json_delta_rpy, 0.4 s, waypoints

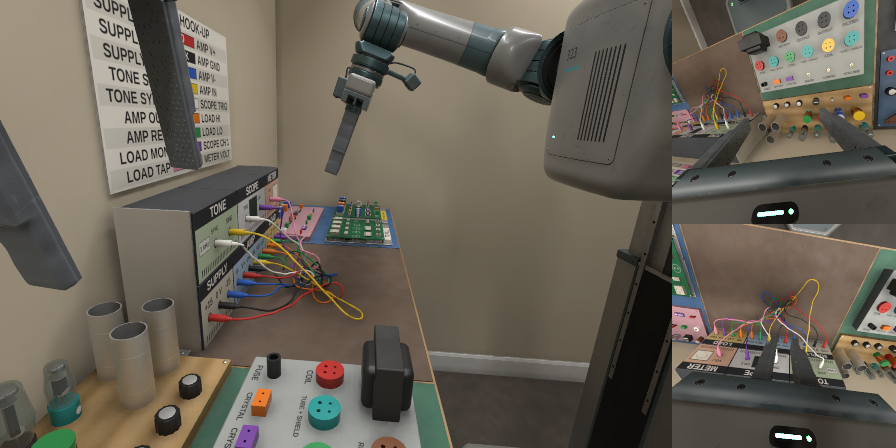R 520 -97 279, 31 0 -95, 1 100 0, 25. L 616 384 314, 3 -33 -94, 9 94 -33, 128. Base. Camera 463 610 367, 6 -96 -28, -100 -8 3

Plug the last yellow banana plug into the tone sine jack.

{"right": {"position": {"x": -2.5, "y": -1.6, "z": 0.5}, "rotation": {"roll": -0.1, "pitch": 0.3, "yaw": 0.0}}, "left": {"position": {"x": -0.1, "y": 0.2, "z": -0.1}}, "base": {"forward": -0.1, "left": 0.0, "turn_left": 0.0}}
